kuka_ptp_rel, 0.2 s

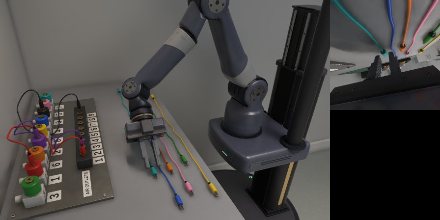R joints -5 37 95 60 62 57, 484 206 25, -1 76 -64, -100 -1 0, 21. Torso joints 354. Base. Camera 625 751 498, -27 -84 -48, -95 31 0

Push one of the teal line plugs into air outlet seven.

PTP_REL {A1 -0.99, A2 0.89, A3 -0.12, A4 0.72, A5 -0.94, A6 -0.29}
GRIP(0.0)
